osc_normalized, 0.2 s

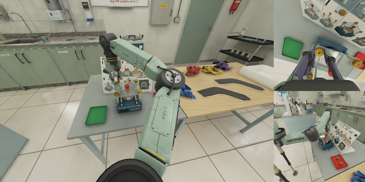R 773 35 959, 0 0 -100, 34 -94 0, 26. Base. Camera 240 -15 1311, 75 -13 -65, -18 -98 0

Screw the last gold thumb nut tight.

[0.000, 0.000, 0.000, 0.001, -0.001, -0.469, 0.70, 0.000, 0.000, 0.000]
